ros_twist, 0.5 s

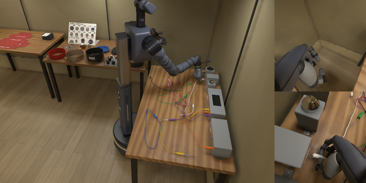R 613 -172 880, 47 10 -88, -54 -75 -38, 1, tips 17 34 106, 20 55 108, 7 45 63, -10 43 56, -22 42 51. L 441 350 1024, 14 -31 -94, -91 -42 0, 12, tips 17 -27 107, 17 -66 108, 6 -44 74, -10 -40 66, -21 -39 60. Base. Camera -518 -1590 2032, 25 76 -60, 95 -32 -1

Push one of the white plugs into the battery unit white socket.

right_twist: {linear: {x: 0.017, y: -0.010, z: 0.000}, angular: {x: 0.00, y: 0.00, z: 0.00}}
right_gripper: {position: 0.000}
right_thumb: {thumb_x: 0.000, thumb_y: 0.000, thumb_z: 0.000}
right_index: {index_x: 0.000, index_y: 0.000, index_z: 0.000}
right_middle: {middle_x: 0.000, middle_y: 0.000, middle_z: 0.000}
right_ring: {ring_x: 0.000, ring_y: 0.000, ring_z: 0.000}
right_little: {little_x: 0.000, little_y: 0.000, little_z: 0.000}
left_twist: {linear: {x: 0.000, y: 0.000, z: 0.000}, angular: {x: 0.00, y: 0.00, z: 0.00}}
left_gripper: {position: 0.012}
left_thumb: {thumb_x: 0.000, thumb_y: 0.000, thumb_z: 0.000}
left_index: {index_x: 0.000, index_y: 0.000, index_z: 0.000}
left_middle: {middle_x: 0.000, middle_y: 0.000, middle_z: 0.000}
left_ring: {ring_x: 0.000, ring_y: 0.000, ring_z: 0.000}
left_little: {little_x: 0.000, little_y: 0.000, little_z: 0.000}
cmd_vel: {linear: {x: 0.000, y: 0.000}, angular: {z: 0.000}}
